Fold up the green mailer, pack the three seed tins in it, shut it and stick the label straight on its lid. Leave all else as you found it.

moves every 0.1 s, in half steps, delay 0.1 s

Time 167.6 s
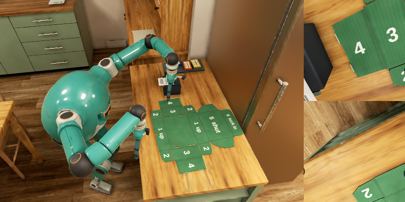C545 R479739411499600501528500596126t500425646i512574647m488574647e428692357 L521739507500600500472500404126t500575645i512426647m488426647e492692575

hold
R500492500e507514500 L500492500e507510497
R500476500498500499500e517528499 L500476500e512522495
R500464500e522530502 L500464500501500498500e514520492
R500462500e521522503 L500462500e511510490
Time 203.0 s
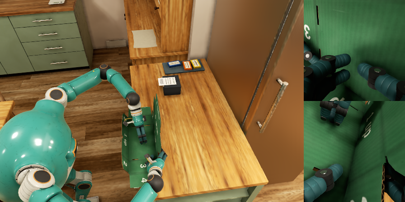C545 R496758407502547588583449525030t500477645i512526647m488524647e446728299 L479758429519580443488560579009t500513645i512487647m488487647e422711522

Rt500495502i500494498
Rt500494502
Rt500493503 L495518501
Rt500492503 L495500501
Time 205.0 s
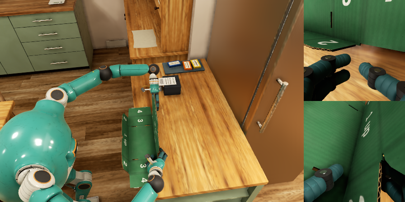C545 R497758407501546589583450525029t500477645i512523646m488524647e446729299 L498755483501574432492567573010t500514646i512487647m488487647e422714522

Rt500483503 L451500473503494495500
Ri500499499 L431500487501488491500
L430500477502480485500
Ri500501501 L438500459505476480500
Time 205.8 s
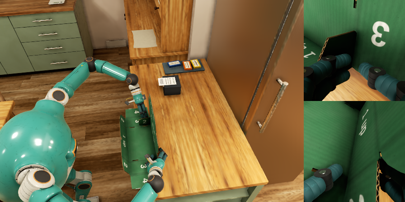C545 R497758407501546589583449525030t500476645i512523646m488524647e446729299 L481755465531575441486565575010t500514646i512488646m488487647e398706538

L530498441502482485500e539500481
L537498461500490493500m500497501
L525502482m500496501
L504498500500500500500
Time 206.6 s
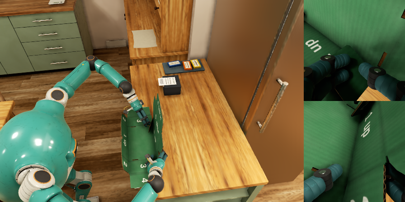C545 R497758408501546589583450525032t500476645i512526647m488524647e446729299 L483752456546572448484564575011t500514646i512487647m488486647e400703537

Ri500497499 L441458528498516503500
L404470524502516497500m500501500
Ri500497500 L389476522502514492500m500502499
L389482522501514494500
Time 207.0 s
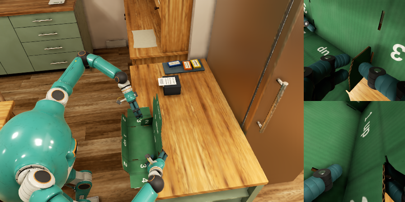C545 R497758408501546589583450525032t500476644i512525646m488524647e446729299 L471743463539572443491565576011t500514645i512487647m488485647e387696540

L391496526502512497500
Rt500486503i500496499 L401514530501508498500
L416536532
L446556528
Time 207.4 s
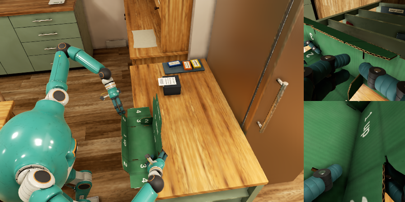C545 R497758408502546589583450525031t500476644i512525647m488524647e446729299 L447742468537571441499564577011t500514645i512487647m488487647e362681539

L495578520500500500500
L538580511501502503500
L565538508498504508500
L575492507497506512500
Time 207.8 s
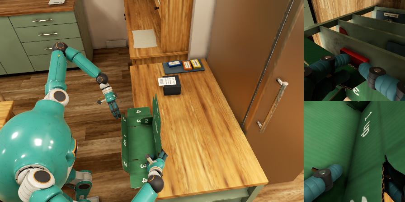C545 R497758408502546589583449525031t500476645i512524647m488524647e446729299 L443756473536571440500564576011t500514645i512487647m488487647e362682539

Rt500486504 L577474492497508517500
L570474472497508521500e592552501
L553480450496508523500e593542492
Rt500486503i500497500 L533486433496508523500
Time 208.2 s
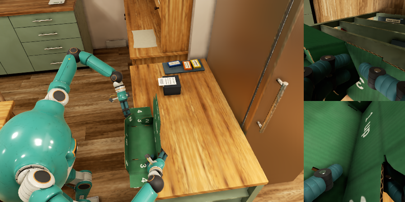C545 R497758408502546589583450525031t500476645i512524646m488524647e446729299 L458753471524573436496566575010t500514645i512487647m488488646e379694542

L508496428496510526500m500498501
L490504431496510526500
L475512444499506518500m500499500
L472514460i500498501
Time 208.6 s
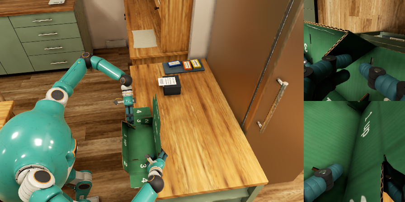C545 R497758407501546589583450525031t500476645i512524647m488524647e446729299 L461752456505574433489567573010t500514645i512489646m488487647e396700538

L483508481499500502500
Rt500487502i500497499 L497496501i500498501
L510472522499500497500i500498501
L516446535501500494500m500501500
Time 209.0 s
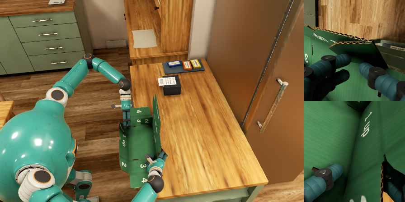C545 R497758407501546589583449525031t500476645i512524647m488524647e446729299 L457753451502574433487567573011t500514645i512487647m488486646e397701538

L507430535501504487500
L498432527501508482500i500500499
L498460515i500501500
hold
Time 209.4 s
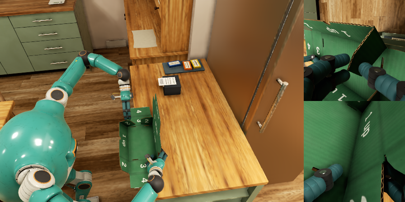C545 R497758408501546589583450525031t500476645i512524647m488524647e446729299 L458739458507574433495567574011t500514645i512486647m488487646e391696539

hold
L503502499
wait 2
L503502499
L504502500
L504502500
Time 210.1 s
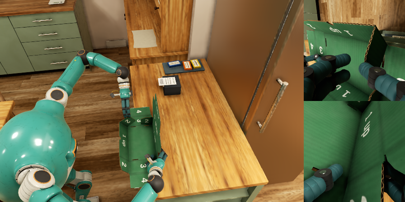C545 R497758408501546589583450525031t500476645i512524647m488524647e446729299 L458738459508574433496567574010t500514645i512487647m488487646e391695539

Rt500486502
Ri500496499
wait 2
L501502498500502500500e504512500
Le505528503
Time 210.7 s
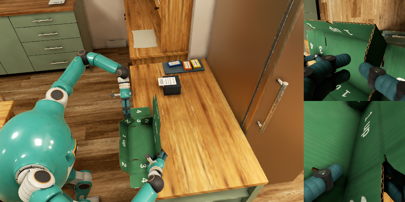C545 R497758408502546589583449525031t500476644i512524646m488524647e446729299 L458738459508574433496567574010t500514646i512487647m488487646e391696539

Ri500497499e498502499 Le505536503
Re498500499 Le505536503
Le507538500
Rt500487503 Le507542500
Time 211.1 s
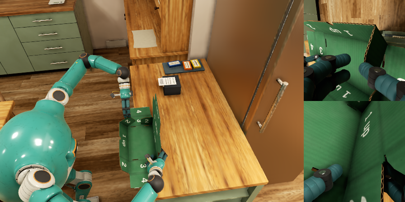C545 R497758408502546589583449525031t500476644i512524646m488524647e446728299 L458738458507574433497567574010t500514645i512487647m488487646e392702540

Le511550497
Le512552495
Le514552492
Le516556489
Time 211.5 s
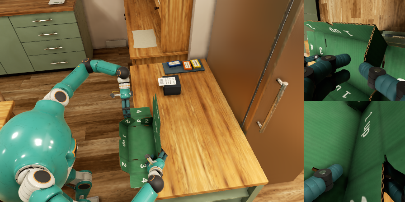C545 R497758408501546589583450525031t500476644i512524646m488524647e446728299 L458738459507574433497567574010t500514646i512487647m488487646e394712539

L501502498502500501500e518562485
Le521564480
Ri500497500 Le520566477
Le524564472
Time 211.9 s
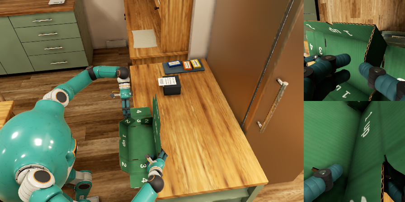C545 R497758408501546589583450525031t500476645i512524646m488524647e446728299 L458738458507574433497567574010t500514645i512487647m488487646e398725536

Le524564468
L496498514495488509500t500507500i500492500m500492500e503552479
L484496542482464526500t500516500i500484500m500484500e457532509
Rt500487504 L473494561473444542500t500523500i500478500m500477500e419516531
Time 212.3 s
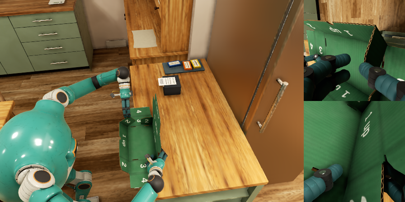C545 R497758408501546589583450525031t500476645i512524647m488524647e446728299 L458738460508573433492568573012t500516646i512486647m488486646e401738531

L470494566469436549500t500526500i500475500m500474500
L468502553468438551500t500521500i500478499m500478500
L463522531466444554500
L458536517464446557500
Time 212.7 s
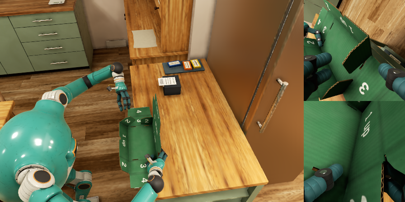C545 R497758407501546589583450525030t500477646i512524647m488524647e446728299 L451737472517561423442570542067t500543646i512460647m488459647e382742537

Rt500486502 L455542508461448558500i500497500
Ri500496499 L455552501460450555500
L451572489457454553500
L456590483457460544500
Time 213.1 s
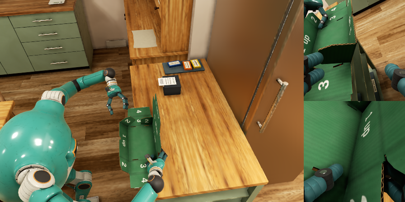C545 R497758407501546589583450525030t500477645i512524647m488524647e446728299 L442745475527546416410543494080t500549646i512452647m488453647e360750535

L474596482468470527500
L493592484479482511500
L508586486490490501500
Rt500486502 L524566491497492498500
